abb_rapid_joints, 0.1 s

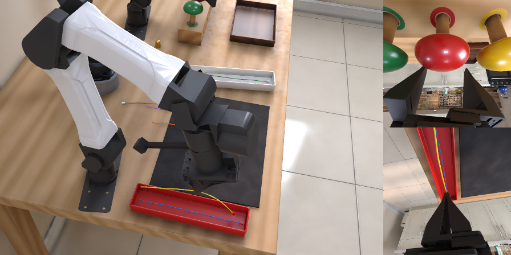R joints -22 -15 122 57 85 -15, 274 -384 93, 28 -3 -96, 11 99 0, 2. L joints -1 -34 137 39 86 -18, 305 307 106, 62 -5 -78, 27 95 15, 75. Camera 248 -843 794, 1 66 -75, 100 5 5
T_ROB_R: MoveAbsJ [-22.0,-14.7,122.5,56.5,85.5,-14.8], vmax, fine, tool0;
T_ROB_R: g_MoveTo 1.9;
T_ROB_L: MoveAbsJ [-0.9,-33.6,136.8,38.6,86.3,-18.4], vmax, fine, tool0;
T_ROB_L: g_MoveTo 75.0;

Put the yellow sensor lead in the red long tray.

T_ROB_R: MoveAbsJ [-22.1,-14.7,122.8,56.0,85.5,-14.8], vmax, fine, tool0;
T_ROB_R: g_MoveTo 2.4;
